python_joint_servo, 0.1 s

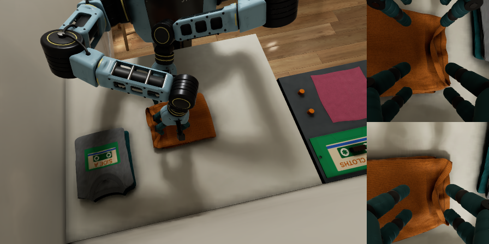R joints 113 23 -109 92 -76 94 -24, 474 -118 104, -1 -26 -96, -3 -96 26, 43, tips 18 -30 131, 19 30 131, -19 30 131, -19 -29 131. L joints 115 4 -99 116 -104 71 30, 365 -117 113, 47 -25 -85, -3 -96 26, 42, tips 18 29 131, 19 -29 131, -19 -29 131, -19 29 131. Torso joints 559. Base. Camera 716 -105 754, -35 5 -93, 24 97 -4
right.servo_j([1.966, 0.399, -1.902, 1.602, -1.319, 1.643, -0.421])
right.gripper.move(0.043)
right.move_thumb(0.018, -0.030, 0.131)
right.move_index(0.019, 0.030, 0.131)
right.move_middle(-0.019, 0.030, 0.131)
right.move_ring(-0.019, -0.029, 0.131)
left.servo_j([1.999, 0.067, -1.725, 2.030, -1.817, 1.238, 0.529])
left.gripper.move(0.042)
left.move_thumb(0.018, 0.029, 0.131)
left.move_index(0.019, -0.029, 0.131)
left.move_middle(-0.019, -0.029, 0.131)
left.move_ring(-0.019, 0.029, 0.131)
torso.move(0.559)
base.move(0.000, 0.000, 0.000)

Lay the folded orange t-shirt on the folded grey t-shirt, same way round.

right.servo_j([1.942, 0.305, -1.868, 1.527, -1.295, 1.631, -0.393])
right.move_ring(-0.019, -0.030, 0.131)
left.servo_j([2.018, 0.178, -1.742, 2.141, -1.815, 1.254, 0.509])
left.move_ring(-0.019, 0.030, 0.131)
base.move(0.000, 0.000, -0.001)
